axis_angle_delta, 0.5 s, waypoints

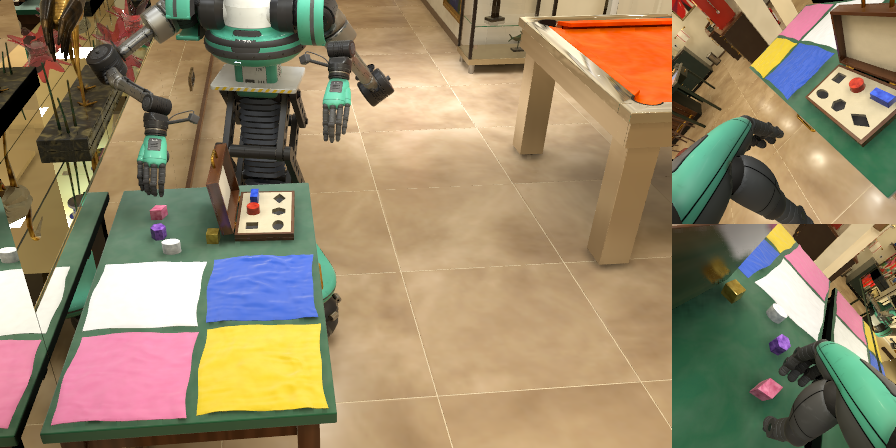R 541 -152 886, 1 -9 -100, 98 22 0, 53, tips 15 13 124, 21 81 126, 4 81 126, -12 81 122, -28 83 110. L 363 299 1007, 0 0 -100, -100 0 0, 96, tips 15 12 123, 21 -106 124, 4 -106 125, -13 -107 122, -28 -104 102. Base. Camera 2133 555 1806, -84 -11 -53, -13 99 0

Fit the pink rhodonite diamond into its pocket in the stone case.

right position: 2.7 -0.4 -3.0; rotation: -0.08 -0.99 -0.08 0.4; gripper: 5.4; thumb: 0.0 0.0 0.0; index: 0.0 0.0 0.0; middle: 0.0 0.0 0.0; ring: 0.0 0.0 0.0; little: 0.0 -0.1 0.0
left position: 0.0 0.0 0.0
